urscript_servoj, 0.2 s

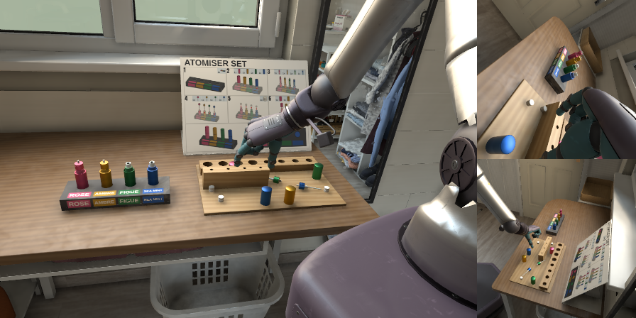R joints 32 44 14 108 -109 -35 15, 533 -45 106, 34 -5 -94, 31 95 7, 46, tips 15 4 127, 15 88 126, 6 43 74, -10 40 66, -21 39 60. Torso joints 678. Camera -31 339 479, 76 -45 -47, -48 -87 7
servoj([0.5656, 0.7759, 0.2390, 1.8901, -1.8973, -0.6114, 0.2697])
rq_move(132)
set_thumb([0.015, 0.004, 0.127])
set_index([0.015, 0.088, 0.126])
set_middle([0.006, 0.043, 0.074])
set_ring([-0.010, 0.040, 0.066])
set_little([-0.021, 0.039, 0.060])
set_torso([0.678])

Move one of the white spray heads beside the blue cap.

servoj([0.4649, 0.8297, 0.2760, 1.8261, -1.8423, -0.5288, 0.2916])
rq_move(143)
set_thumb([0.015, 0.004, 0.125])
set_index([0.015, 0.077, 0.126])
